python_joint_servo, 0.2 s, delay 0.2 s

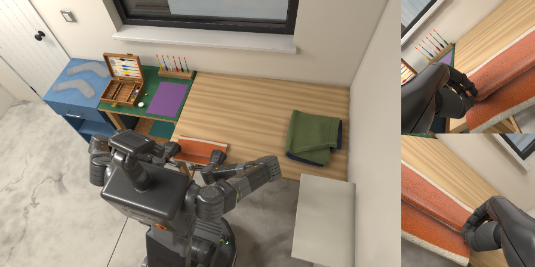R joints 62 31 -120 115 -12 -83 115, 384 -85 35, 34 2 -94, 94 6 34, 0, tips 16 45 122, 16 59 125, 3 55 125, -13 50 122, -27 52 110. L joints 45 45 -102 120 -21 -80 105, 370 153 35, 34 1 -94, -94 -5 -34, 0, tips 16 -44 122, 26 -56 126, 4 -55 124, -12 -50 122, -28 -52 109. Torso joints 387. Base. Camera -249 -433 1401, 47 30 -83, 34 -93 -15
right.servo_j([1.083, 0.538, -2.100, 2.014, -0.203, -1.453, 2.006])
right.gripper.move(0.000)
right.move_thumb(0.016, 0.045, 0.122)
right.move_index(0.016, 0.059, 0.125)
right.move_middle(0.003, 0.055, 0.125)
right.move_ring(-0.013, 0.050, 0.122)
right.move_little(-0.027, 0.052, 0.110)
left.servo_j([0.781, 0.788, -1.784, 2.093, -0.358, -1.404, 1.840])
left.gripper.move(0.000)
left.move_thumb(0.016, -0.044, 0.122)
left.move_index(0.026, -0.056, 0.126)
left.move_middle(0.004, -0.055, 0.124)
left.move_ring(-0.012, -0.050, 0.122)
left.move_little(-0.028, -0.052, 0.109)
torso.move(0.387)
base.move(0.000, 0.000, 0.000)

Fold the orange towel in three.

right.servo_j([1.064, 0.538, -2.107, 2.011, -0.231, -1.460, 2.019])
right.move_thumb(0.019, 0.071, 0.108)
right.move_index(0.019, 0.038, 0.117)
right.move_middle(0.004, 0.046, 0.121)
left.servo_j([0.765, 0.783, -1.791, 2.084, -0.381, -1.411, 1.848])
left.move_thumb(0.019, -0.071, 0.107)
left.move_index(0.019, -0.036, 0.117)
left.move_middle(0.005, -0.046, 0.120)
